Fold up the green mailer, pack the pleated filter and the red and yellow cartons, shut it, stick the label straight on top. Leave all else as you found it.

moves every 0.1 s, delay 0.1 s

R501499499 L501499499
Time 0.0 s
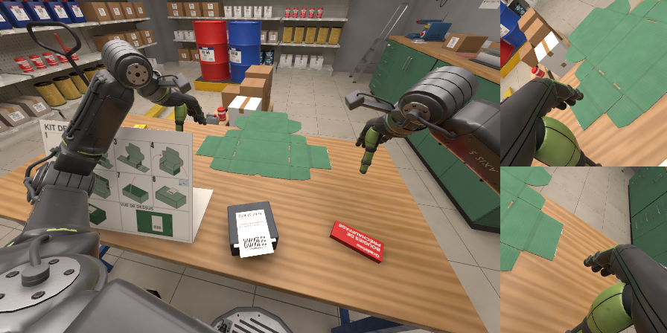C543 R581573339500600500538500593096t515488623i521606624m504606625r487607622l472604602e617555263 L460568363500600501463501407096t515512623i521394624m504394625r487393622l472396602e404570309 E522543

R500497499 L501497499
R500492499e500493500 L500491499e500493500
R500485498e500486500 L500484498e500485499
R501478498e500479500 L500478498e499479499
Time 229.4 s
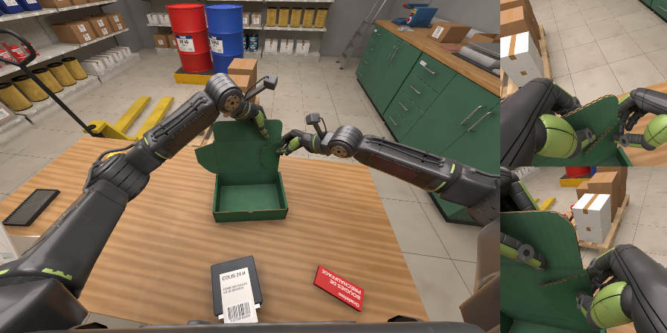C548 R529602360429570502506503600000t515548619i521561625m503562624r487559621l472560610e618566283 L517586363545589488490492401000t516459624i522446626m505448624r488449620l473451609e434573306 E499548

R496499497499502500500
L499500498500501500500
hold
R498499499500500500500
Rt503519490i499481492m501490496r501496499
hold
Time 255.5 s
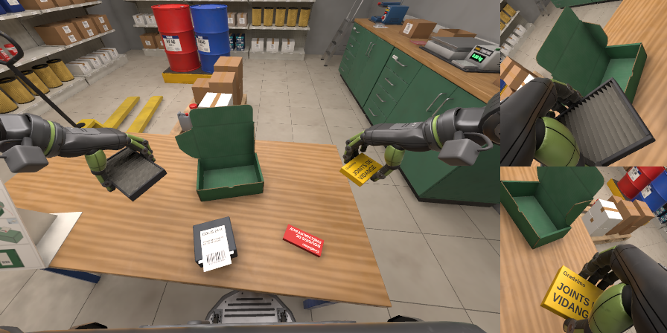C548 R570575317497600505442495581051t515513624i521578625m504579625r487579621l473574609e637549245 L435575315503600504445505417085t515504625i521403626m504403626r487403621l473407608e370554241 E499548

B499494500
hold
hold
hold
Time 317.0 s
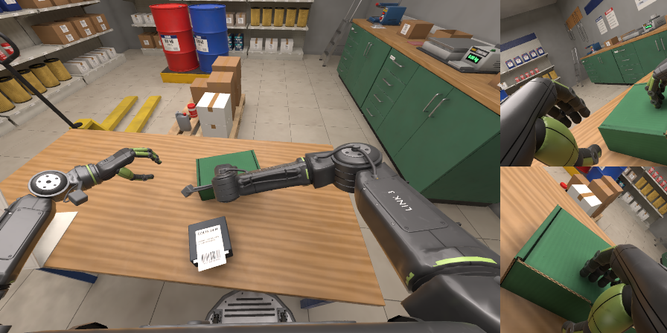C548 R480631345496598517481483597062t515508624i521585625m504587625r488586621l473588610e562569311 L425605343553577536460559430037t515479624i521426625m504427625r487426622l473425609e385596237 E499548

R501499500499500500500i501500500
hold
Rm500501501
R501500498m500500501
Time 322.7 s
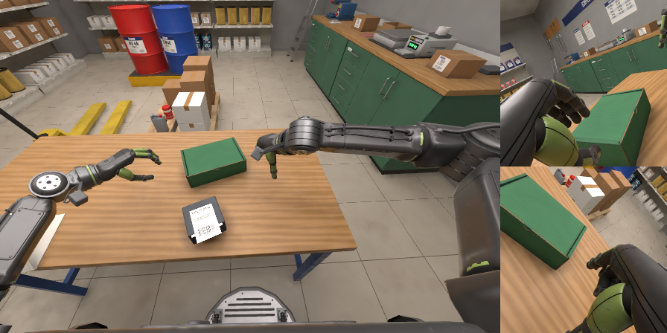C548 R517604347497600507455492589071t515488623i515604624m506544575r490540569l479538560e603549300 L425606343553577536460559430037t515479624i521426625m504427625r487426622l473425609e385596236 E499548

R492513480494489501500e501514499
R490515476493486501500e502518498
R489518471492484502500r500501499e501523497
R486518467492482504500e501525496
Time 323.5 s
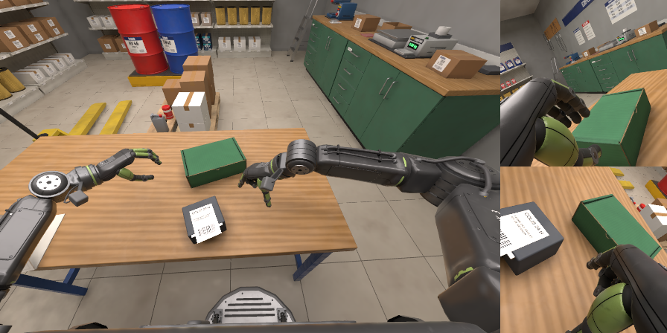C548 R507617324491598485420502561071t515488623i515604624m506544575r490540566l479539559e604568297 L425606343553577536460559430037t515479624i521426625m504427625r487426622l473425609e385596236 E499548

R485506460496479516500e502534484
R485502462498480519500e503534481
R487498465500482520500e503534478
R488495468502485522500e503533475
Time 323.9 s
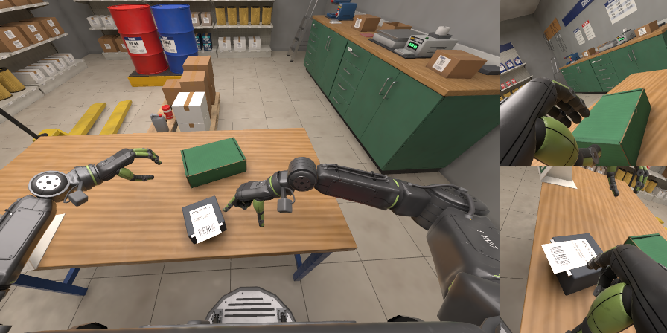C548 R500620308478594475408488536071t515488623i515604624m506544575r490540566l479539559e606582290 L425606343553577536460559430037t515479624i521426625m504427625r487426622l473425609e385596236 E499548

R490493473504489523500e503531472
R493492478505493523500e503529470
R495491482506496522500e503527469
R498491486507500522500e503524468
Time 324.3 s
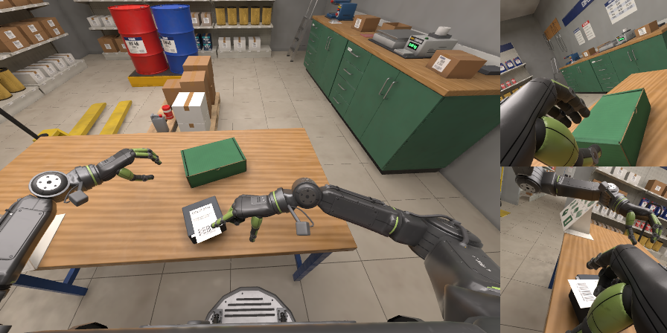C548 R493617295450582473413453515071t515488623i515604624m506544575r490540566l479539559e607596278 L425606343553577536460559430037t515479624i521426625m504427625r487426622l473425609e385596236 E499548

R500491491508503520500
R502492495509505518500
R504494498509507516500e502516467
R506496501508509513500e503511469
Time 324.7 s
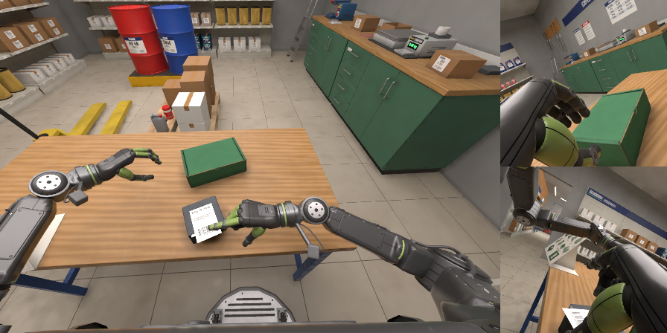C548 R492613292427567484431428511071t515488623i515604624m506544575r490540566l479539559e608605264 L425606343553577536460559430037t515479624i521426625m504427625r487426622l473425609e385596237 E499548

R508498503507510510500e503509471
R509500503507510508500e503507473
R510501503506510506500e503506475
R510501503505510505500e502504478
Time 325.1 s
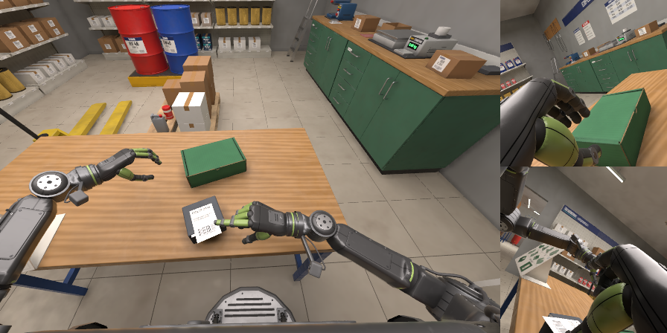C548 R494612294417555502445417511071t515488623i515604624m506544575r490540566l479539559e610609251 L425606343553577536460559430037t515479624i521426625m504427625r487426622l473425609e385596237 E499548

R509502503504509503500e502503481
R508502503504507502500e501502485
R506502502503505501500e500501488
R505502502502504501500e500500492
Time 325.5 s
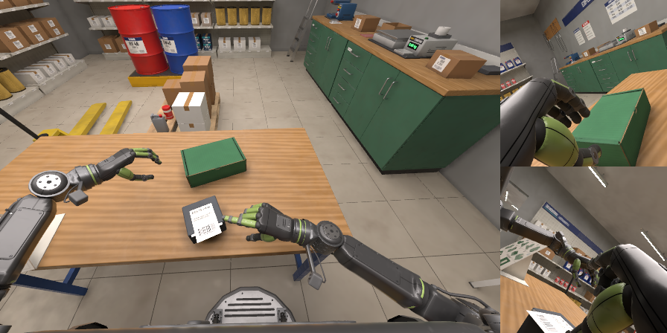C548 R498612296415551517451414512071t515488623i515604624m506544575r490540566l479539559e611611243 L425606343553577536460559430037t515479624i521426625m504427625r487426622l473425609e385596237 E499548

Re500500495
R502500500500501500500
hold
hold
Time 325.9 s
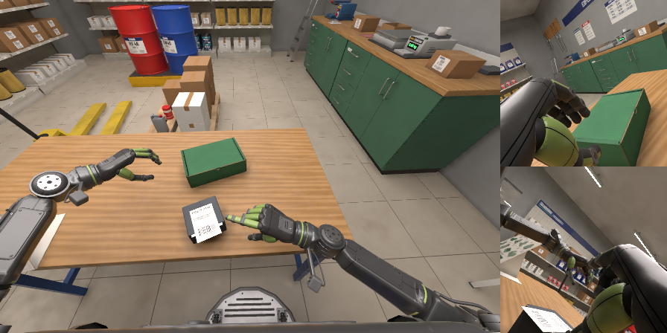C548 R499614297416550521452413512071t515488623i515604624m506544575r490540566l479539559e611611241 L425606343553577536460559430037t515479624i521426625m504427625r487426622l473425609e385596237 E499548

hold
R500503499t500511501i500488501
R499506500
R498508500t500514501i500487501
R498508500t500512500i500489500
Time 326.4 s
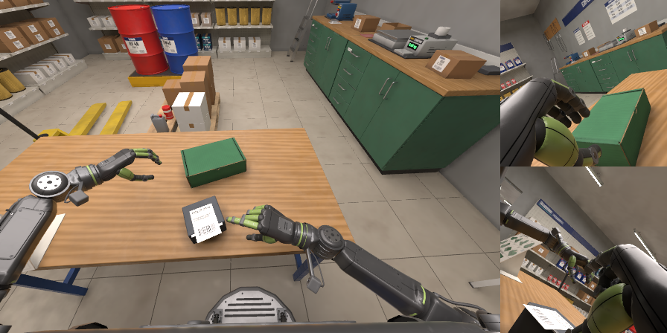C548 R499615297416550521452413512061t515494624i515597626m506544575r490540566l479539559e610612240 L425606343553577536460559430037t515479624i521426625m504427625r487426622l473425609e385596237 E499548

R499508500t500512500i500488500
R499507500t500512500i500490500
R499508500t500511500i500489500
R499508500t500510500i500495500
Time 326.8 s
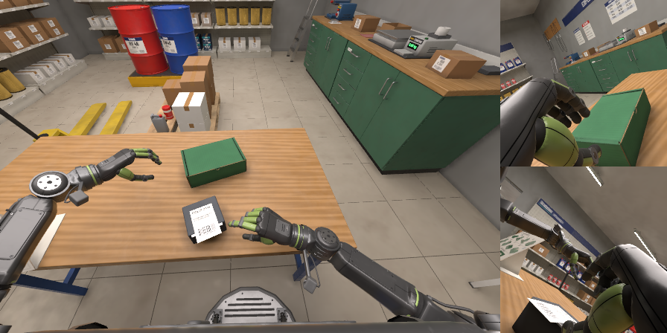C548 R498619297416550521452413512036t515511624i515581626m506544575r490540566l479539559e608614239 L425606343553577536460559430037t515479624i521426625m504427625r487426622l473425609e385596237 E499548

R499507499t500507500i500494500
R499508500t500502500
R498508500t500499500i500498500
R498507500t500505499i500493499m500500499r500500499
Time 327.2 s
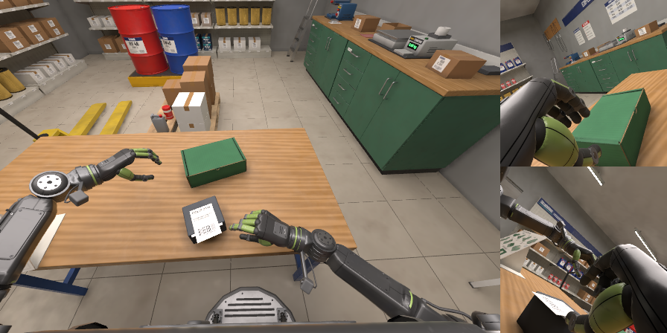C548 R497623297416550521452413512023t515520625i515573626m506544574r490540566l479539559e605615237 L425606343553577536460559430037t515479624i521426625m504427625r487426622l473425609e385596237 E499548

R499508500t500501500i500498500m501500500
R499508500t500501500i499500500m501500500
R499508500m500500501
R499507500i500501500
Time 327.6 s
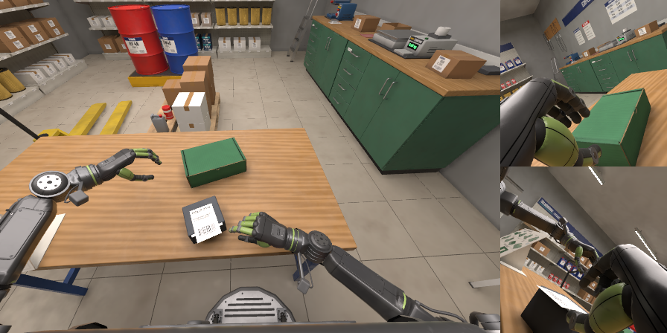C548 R496626297416550521452413512020t515522624i515571626m507544574r490540566l479539559e603617236 L425606343553577536460559430037t515479624i521426625m504427625r487426622l473425609e385596237 E499548

R500504500
hold
R501499499
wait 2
Re494504494
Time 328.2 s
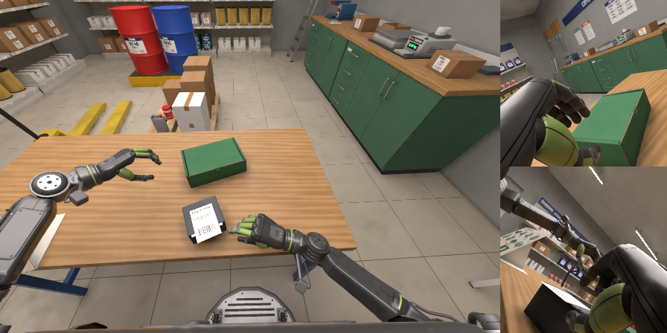C548 R496629297416550521452413512021t515521624i515572626m506544575r490540566l479539559e601618236 L425606343553577536460559430037t515479624i521426625m504427625r487426622l473425609e385596237 E499548

Re485510485
Re478512480
R500499500e473512479
Re470511479
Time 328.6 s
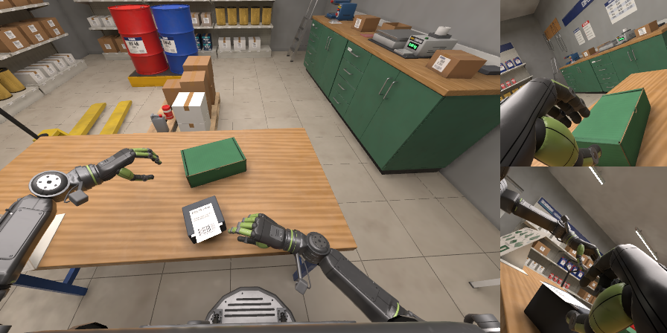C548 R496628297416550521452413512021t515521624i515572626m506544575r490540566l479539559e596621230 L425606343553577536460559430037t515479624i521426625m504427625r487426622l473425609e385596237 E499548

R501499500501500500500e467511479
Re464509480
R501499500500500500500e466507484
Re479504491
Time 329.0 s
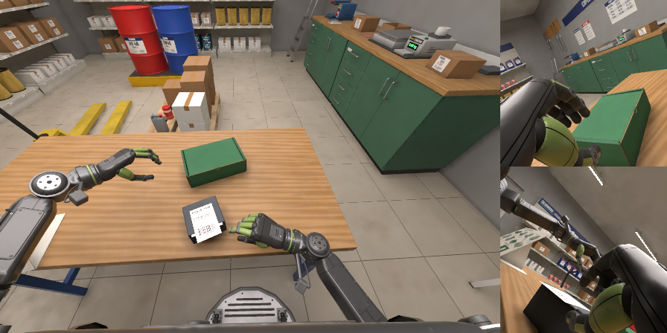C548 R496628297416550521452413512021t515521624i515572626m506544575r490540566l479539559e581626221 L425606343553577536460559430037t515479624i521426625m504427625r487426622l473425609e385596237 E499548

hold
hold
R486507503e500502510
R471514507e498504520
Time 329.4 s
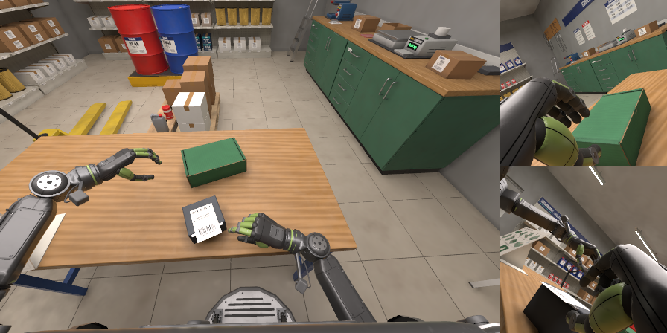C548 R496628298416550521452413512021t515521624i515572626m506544575r490540566l479539559e576627219 L425606343553577536460559430037t515479624i521426625m504427625r487426622l473425609e386596237 E499548

R469512507e497503522
R473506506e497502520
R477502505e497502518
R481500504e494502514
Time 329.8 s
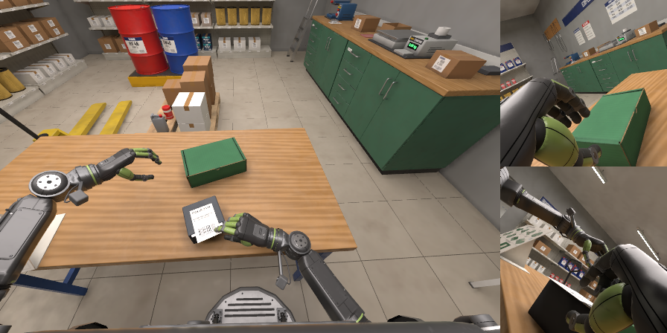C548 R485633300416550521452413512021t515521624i515572626m506544575r490540566l479539559e575628228 L425606343553577536460559430037t515479624i521426625m504427625r487426622l473425609e386596237 E499548

R489499502
hold
hold
Rt500505500i500495500
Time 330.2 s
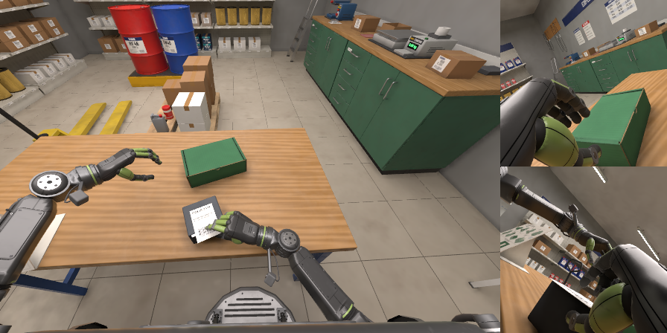C548 R478633302416550521452413512021t515521624i515572626m506544575r490540566l479539559e573629231 L425606343553577536460559430037t515479624i521426625m504427625r487426622l473425609e386596237 E499548

hold
R501499500t500505500i500494500
Rt500504500i500494500
Rt500504500i500494500
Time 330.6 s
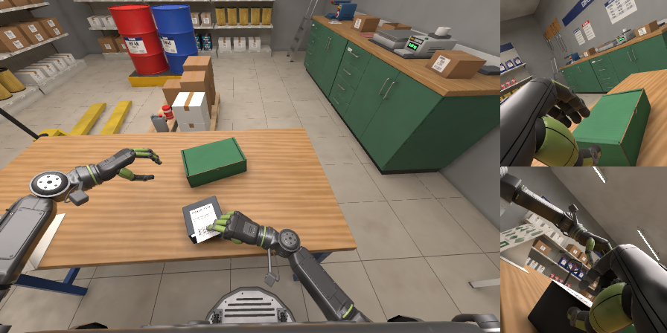C548 R478633302416550521452413512014t515526624i515567626m506544575r490540566l479539559e573629231 L425606343553577536460559430037t515479624i521426625m504427625r487426622l473425609e386596237 E499548

Rt500504500i500494500
Rt500504500i501494500
Rt500504500i501494500
Rt500505500i501494500
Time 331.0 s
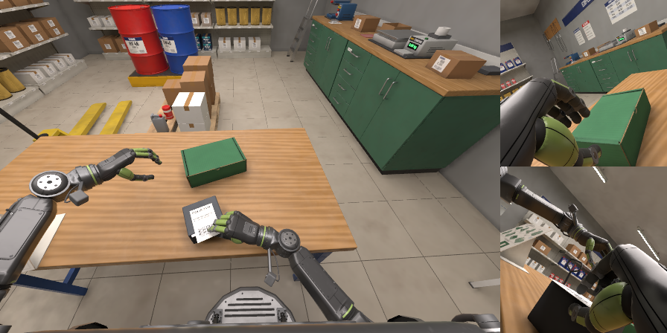C548 R478633302416550521452413512005t515531624i516559626m506544575r490540566l479539559e573629231 L425606343553577536460559430037t515479624i521426625m504427625r487426622l473425609e386596237 E499548

Rt500505500i501494500
Rt500505500i501495499
Rt500505500i500498499
Rt500505500
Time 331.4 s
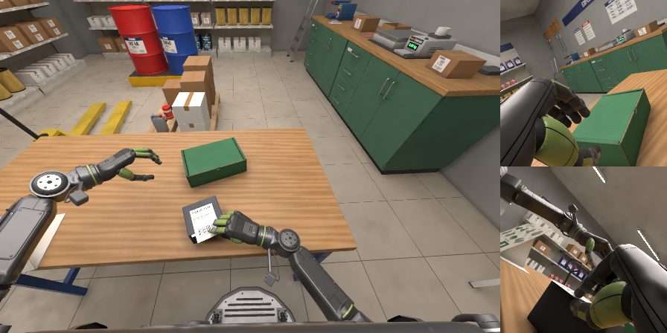C548 R478633302416550521452413512000t515536624i517554626m506544575r490540566l479539559e573629231 L425606343553577536460559430037t515479624i521426625m504427625r487426622l473425609e386596237 E499548

Rt500505500
Rt500507498i501492498m500500499
Rt502520491i504478490m500500497r500500498l500500498
Rt504532482i507466480r500500497
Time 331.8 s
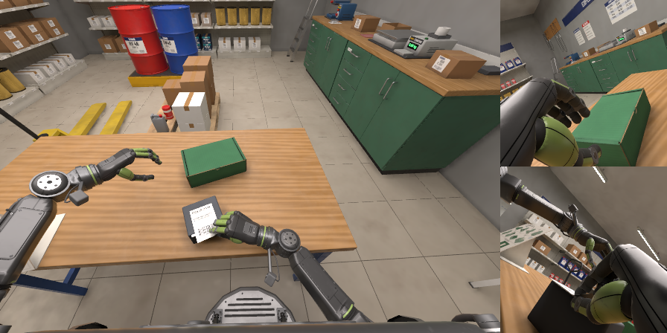C548 R478633302416550521452413512000t515540625i516553626m506544574r490540566l479539559e573629231 L425606343553577536460559430037t515479624i521426625m504427625r487426622l473425609e386596237 E499548

Rt505536479i508464477m500500497r500500497l501500497
Rt505536479m500500497r500500497
Rm500500497r500500497l501501498
Rm500500497r500500497l500500498
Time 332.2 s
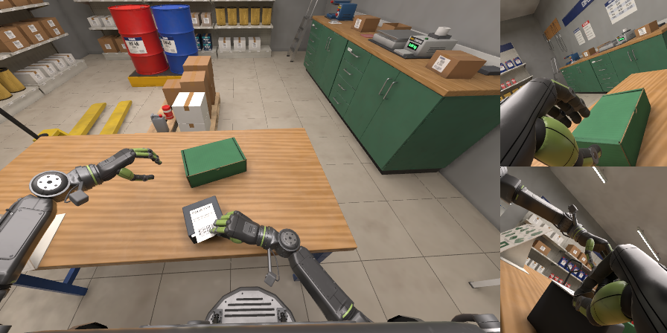C548 R478633302416550521452413512000t514542623i517551625m506544570r490540562l479539556e573629231 L425606343553577536460559430037t515479624i521426625m504427625r487426622l473425609e386596237 E499548

Rm500500497r500500497l500500498
Rt507534481m500500497l500500498
Rm500500497r500501497l500501498
hold
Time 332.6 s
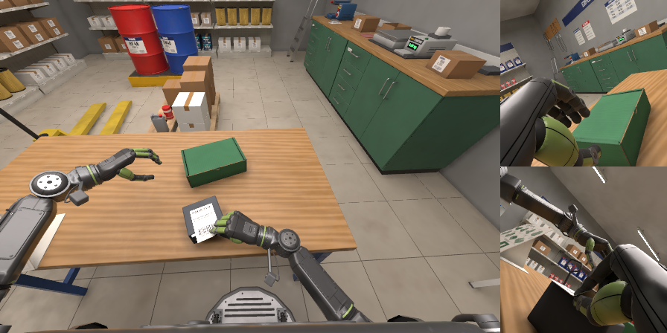C548 R478633302416550521452413512000t514543623i517551625m506544567r490540559l479540554e573629231 L425606343553577536460559430037t515479624i521426625m504427625r487426622l473425609e386596237 E499548

Rm500500497l500501498
hold
Rm500501498r499501499l500501499
hold
hold
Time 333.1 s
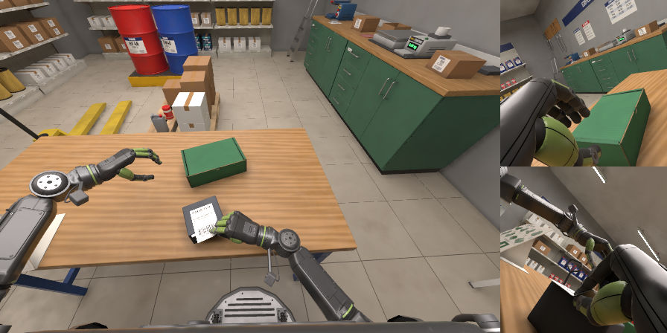C548 R478633302416550521452413512000t514543623i517551625m506545563r490542556l478542551e573629231 L425606343553577536460559430037t515479624i521426625m504427625r487426622l473425609e386596237 E499548

Rr500502499
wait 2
R501488500
R501477501
R501470501
R501467501
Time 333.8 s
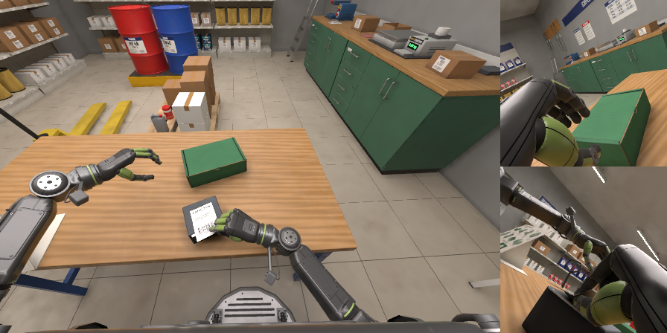C548 R478629302416550521452413512000t513543623i517551625m506545563r490543556l478542551e575628233 L425606343553577536460559430037t515479624i521426625m504427625r487426622l473425609e386596237 E499548

R501462500t509533481i508465478
R501456498
R501454497
R502457497
